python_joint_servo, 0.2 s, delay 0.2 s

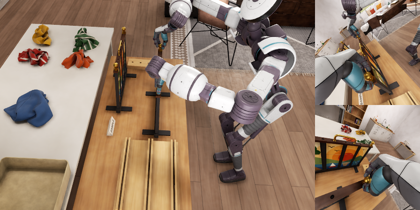R joints 126 51 -89 126 69 -115 123, 623 -219 397, 0 1 -100, 58 -81 -1, 19, tips 22 39 153, 33 78 154, 9 77 153. L joints 125 56 -92 97 127 -74 -59, 689 216 399, 0 0 -100, 11 99 0, 37, tips 22 -29 153, 33 -86 155, 9 -86 154. Torso joints 440. Base. Camera 884 1494 1453, -11 -73 -67, -99 11 4
right.servo_j([2.192, 0.886, -1.548, 2.208, 1.202, -2.010, 2.146])
right.gripper.move(0.019)
right.move_thumb(0.022, 0.039, 0.153)
right.move_index(0.033, 0.078, 0.154)
right.move_middle(0.009, 0.077, 0.153)
left.servo_j([2.190, 0.978, -1.604, 1.684, 2.209, -1.289, -1.030])
left.gripper.move(0.037)
left.move_thumb(0.022, -0.029, 0.153)
left.move_index(0.033, -0.086, 0.155)
left.move_middle(0.009, -0.086, 0.154)
torso.move(0.440)
base.move(0.000, 0.000, 0.000)

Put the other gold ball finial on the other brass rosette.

right.servo_j([2.269, 0.866, -1.639, 2.183, 1.273, -2.001, 2.242])
right.gripper.move(0.004)
right.move_thumb(0.024, 0.058, 0.147)
right.move_index(0.032, 0.070, 0.151)
right.move_middle(0.009, 0.070, 0.151)
left.servo_j([2.187, 0.979, -1.606, 1.685, 2.209, -1.287, -1.030])
left.move_thumb(0.021, -0.029, 0.153)
left.move_middle(0.009, -0.087, 0.154)
torso.move(0.441)
